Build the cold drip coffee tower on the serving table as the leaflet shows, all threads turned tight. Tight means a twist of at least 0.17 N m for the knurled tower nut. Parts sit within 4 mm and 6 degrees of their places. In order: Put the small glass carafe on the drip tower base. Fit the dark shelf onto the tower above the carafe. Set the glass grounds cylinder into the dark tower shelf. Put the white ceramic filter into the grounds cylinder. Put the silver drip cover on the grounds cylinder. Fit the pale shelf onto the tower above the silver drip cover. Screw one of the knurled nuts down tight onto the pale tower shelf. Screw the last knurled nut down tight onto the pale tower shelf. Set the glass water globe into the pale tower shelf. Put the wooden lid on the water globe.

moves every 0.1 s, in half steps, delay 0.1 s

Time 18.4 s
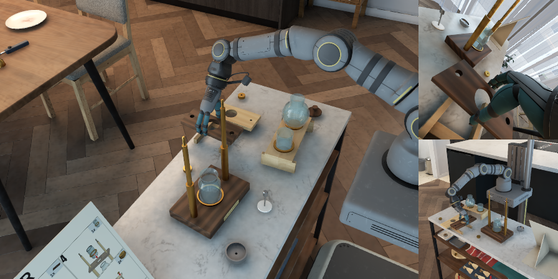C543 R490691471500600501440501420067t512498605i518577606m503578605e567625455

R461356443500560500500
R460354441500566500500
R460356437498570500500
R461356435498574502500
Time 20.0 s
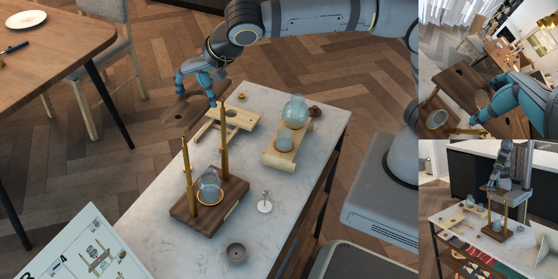C543 R487628417500600500415500553067t512498605i518577606m503578605e588585409

hold
R503512495
hold
hold
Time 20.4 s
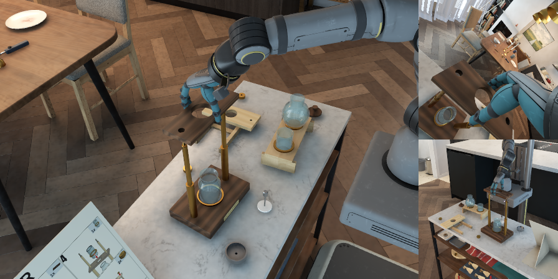C543 R489632413500600501418500558067t512498605i518577606m503578605e590584407

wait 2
Rt503532499
hold
R501498504
hold
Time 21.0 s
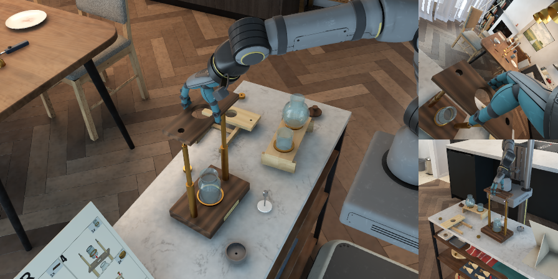C543 R489632413500600500418500557067t514498605i518577606m503577605e590584407

hold
R503498505
R506500507
R506504507
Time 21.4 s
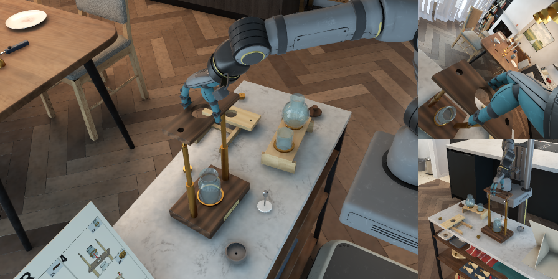C543 R489632413500600500418500557067t514498605i518577606m503577605e590584407

R505508505t500533499
R503514503
R501520504
R500526502
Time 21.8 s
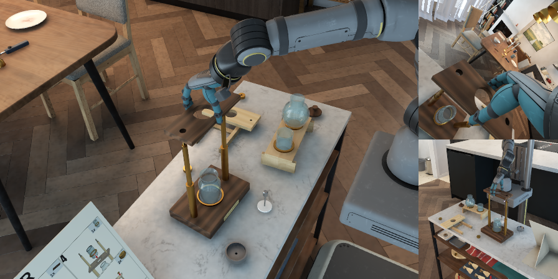C543 R489634414500600501418500557067t513498605i518577606m503577605e591584407

R500528502
R500526502
R500518502
R500510502
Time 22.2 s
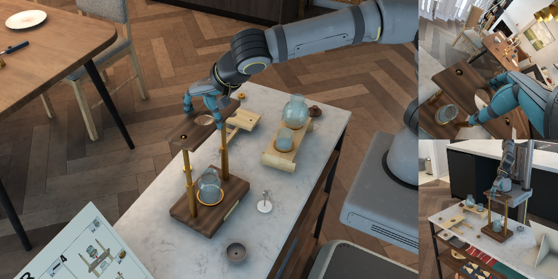C543 R489638414500600500418500557067t513498605i518577606m503577605e590584407

hold
hold
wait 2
R500500502498498500500
hold
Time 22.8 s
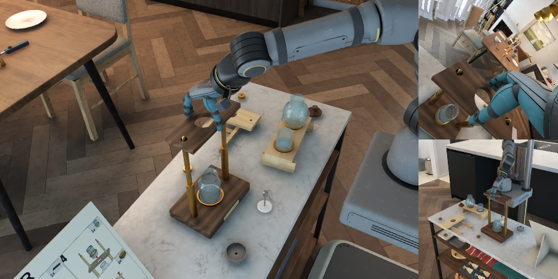C543 R489639414500600500418500557067t513498605i518577606m503577605e590584407

R498502502498498502500
R498504502
R500504502
R500506502t500532499
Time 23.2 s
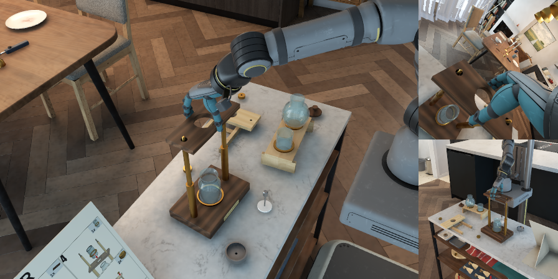C543 R489640414499600500418500557067t513498605i518577606m503577605e590584407

R500506502
R500508502
R500508502
hold
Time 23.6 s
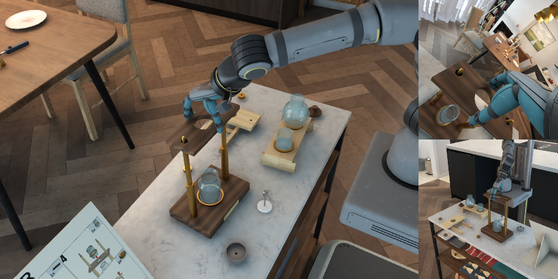C543 R489641414499600500418500557067t512498605i518576606m503577605e590584407

hold
hold
hold
hold
R501496504500502500500
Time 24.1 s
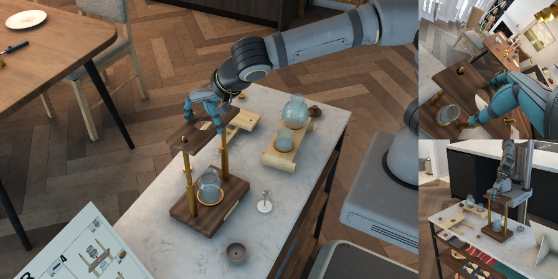C543 R489641414499600500418500557067t512498605i518576606m503577605e590584407

hold
hold
R500498502
R500502502
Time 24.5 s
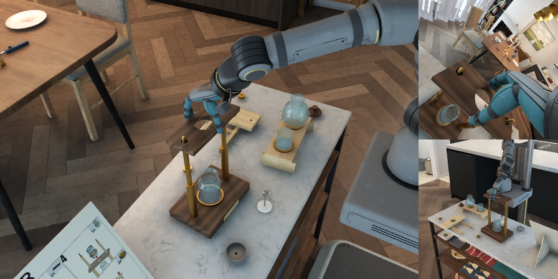C543 R489641414499600500418500557067t512498605i518576606m503577605e590584407

hold
R500504502
hold
R500502502
R500502502t502532500i499477498
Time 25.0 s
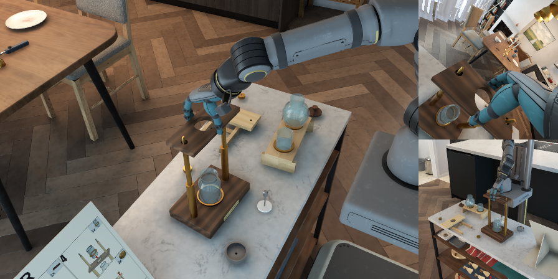C543 R489642414499600500418499557067t512498605i518576606m503577605e590584407

hold
hold
hold
R500510502
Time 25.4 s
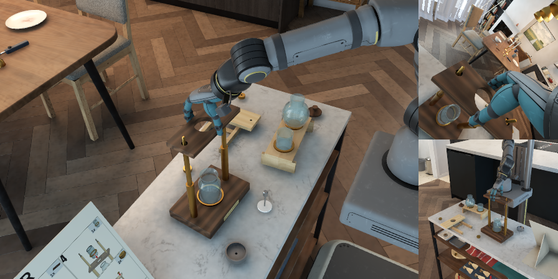C543 R489642414499600500418499557067t512497605i517576606m503577605e590584407

R500526502
R500552502
R500576502
R500592502
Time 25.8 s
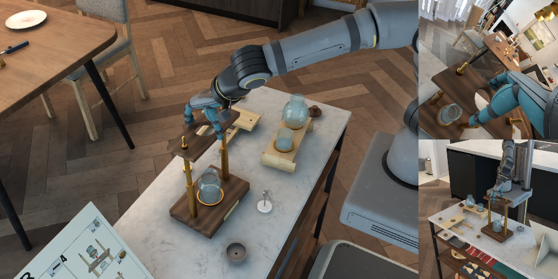C543 R489648414499600500418499557067t512497605i517576606m503577605e589585406

R502600502
R502596502
R502588502
R500568502
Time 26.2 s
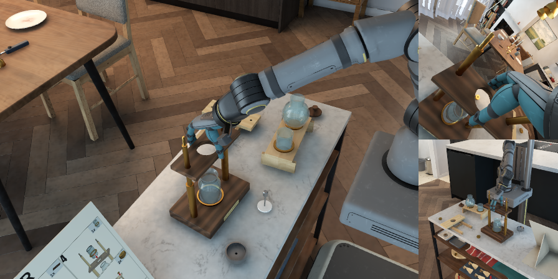C543 R489664414499600500418500557067t513497605i517576606m503577605e585587404

R500550502
R501534504
R501522504
R501512504
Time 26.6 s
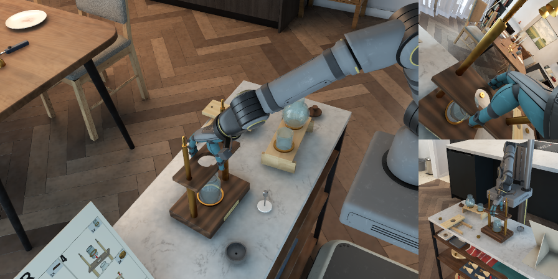C543 R489671414499600500418500557067t513497605i517576606m503577605e583588403

R500506502
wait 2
Rt501524502i499483500m501492500
R500498502t500508501i500494500m500497500
Rt500499500i500501500m500501500
R500494502t500499500i500501500m500501500
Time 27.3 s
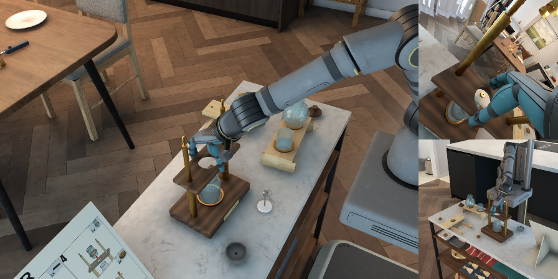C543 R489671414499600500418500557070t512496605i517577606m503578605e582589403

R500482502t500499500i500502500m500502500
R500462502500504500500t500499500i500502500m500502500
R501428506500516500500t500497499i500506500m500506500
R503394514500532500500t500496499i500507500m500508500
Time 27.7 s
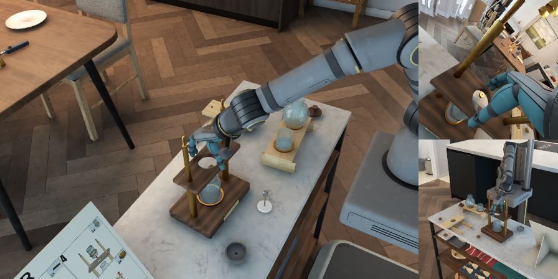C543 R489667414499600500419499559075t512494604i517581606m503581606e584588403

R511368530500554500500t500498500
R521360549500570498500
R541374565500582498500i500501500
R559398575500588498500
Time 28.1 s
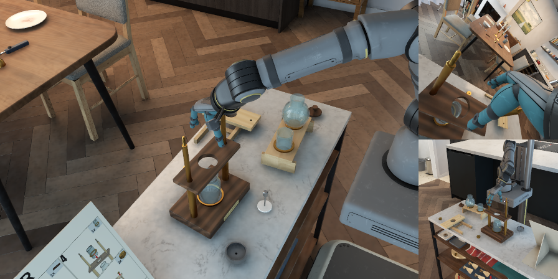C543 R491647420500600500442500581081t512492604i517585605m503587606e586586404

R580432577500592500500
R594460574500592500500
R601494566500592500500
R602520562502592498500
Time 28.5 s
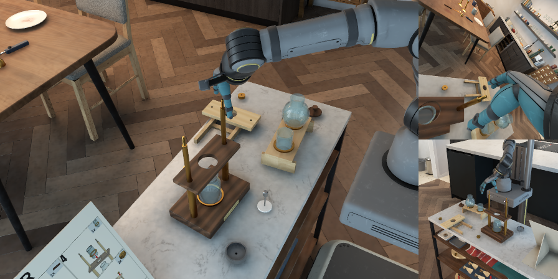C543 R504638431499600499487500599081t512492604i517587605m503587606e589585405

R598548554502592498500
R595570549502592498500e490504494
R592588545500592498500
R590598546500592498500
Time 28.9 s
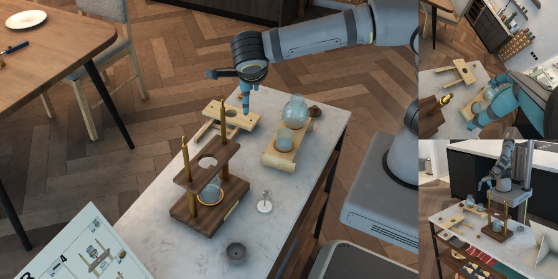C543 R519647438499600500536500593081t512492604i517587605m503587606e589585405

R590610546500590498500
R592618547500588498500
R592618545500580498500
R587612542500570500500
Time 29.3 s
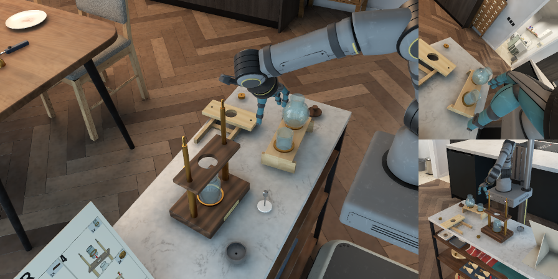C543 R533665445500600500575500567081t512492604i517587605m503587606e584587405

R571590534500552500500
R550564524500534500500
R528536514
hold
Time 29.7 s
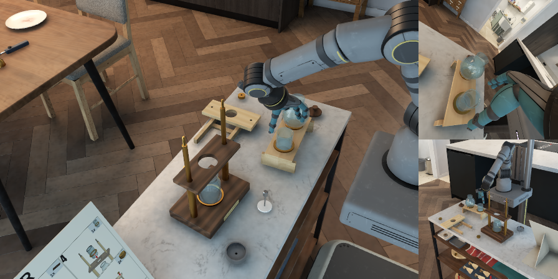C543 R542676449500600500588500548081t512492604i517587605m503587606e581588406

R505506505500502500500
hold
hold
hold
R499508504t500508501i500494501m500495500
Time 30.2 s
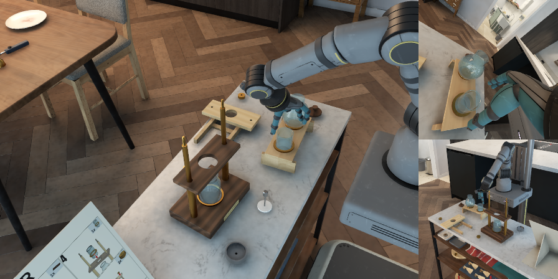C543 R543678450500600500589500546081t512492604i517587605m503587606e581589406

R498522511i500490501m500490500
R499540515i500495500
R498554517t500504500i500498500m500496500
R499554513t500501500
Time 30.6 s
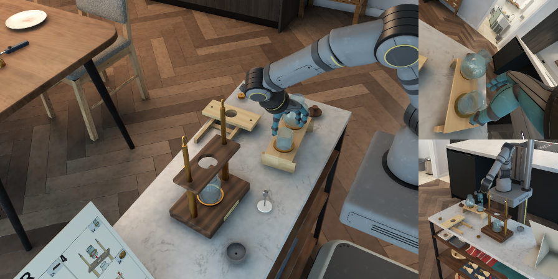C543 R543681451500600500589500546067t513500605i517579606m503578606e579590406

R500546508t500508501i500496501m500498500
R501530504t500501500i500500499m500499500
Ri500498499
Ri500503500m500499500
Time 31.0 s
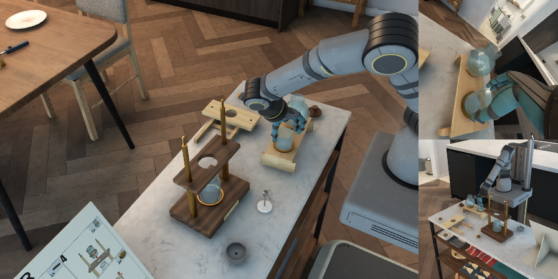C543 R543689452500600500589500546062t513503605i517578605m503577606e574594406

Rt501513500i500493501m500494500
Rt500499500i500499500m500500499
Rt500507500i500494500m500498500
Rt500496499i500502499m500496500
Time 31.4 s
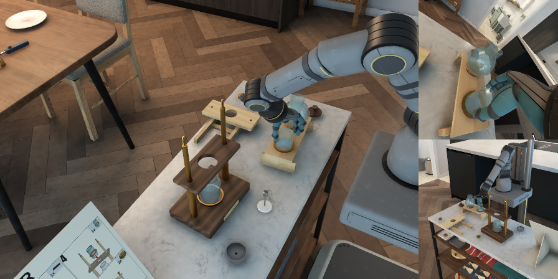C543 R543689452500600500589500546056t513506605i517575606m503575605e574594406

R500500502t500496499i500498499
Ri500498499m500495500
Ri500496500m500495500
Ri500494500m500495500
